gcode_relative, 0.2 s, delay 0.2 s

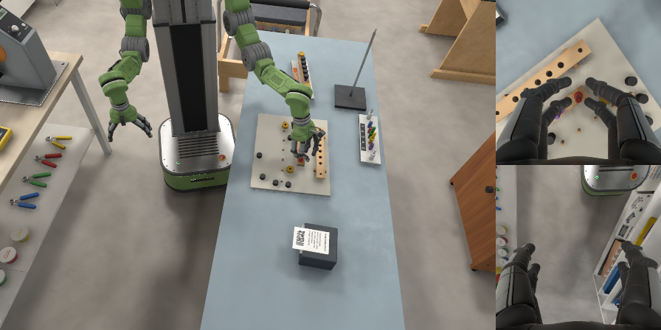R 422 -264 62, 0 0 -100, 0 100 0, 126, tips 18 -74 147, 18 74 147, -18 74 147, -18 -74 147. L 632 383 76, 27 20 -94, 59 -81 0, 20, tips 18 18 147, 18 -18 147, -18 -18 147, -18 18 147. Base. Camera 1382 -35 1143, -56 15 -82, 18 98 5

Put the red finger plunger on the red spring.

T2 G91 G1 X-0.4 Y-0.2 Z-1.7 A0.0 B0.0 C0.0 S19.5
